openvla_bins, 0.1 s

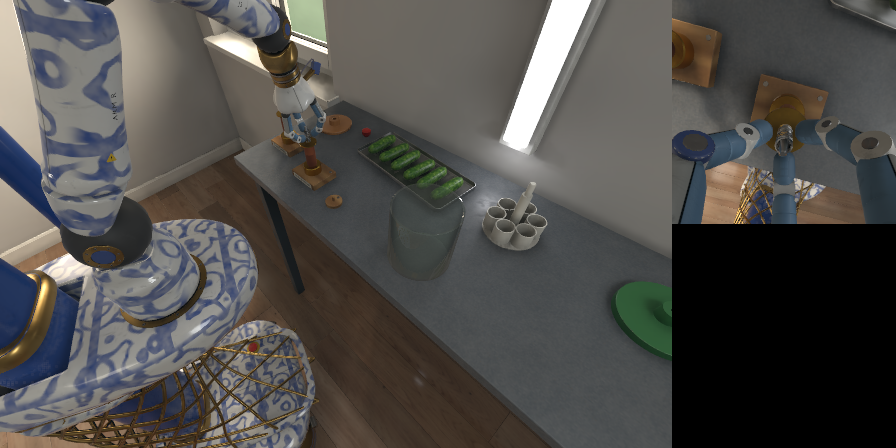R -74 -227 780, 17 48 86, 44 74 -50, 21, tips 0 -19 146, 16 9 145, -15 9 145. Base. Camera 572, -9 -66 -75

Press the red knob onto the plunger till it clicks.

129 118 120 128 128 128 49 128 128 128 128 128 128 128 128 128 128 128 128
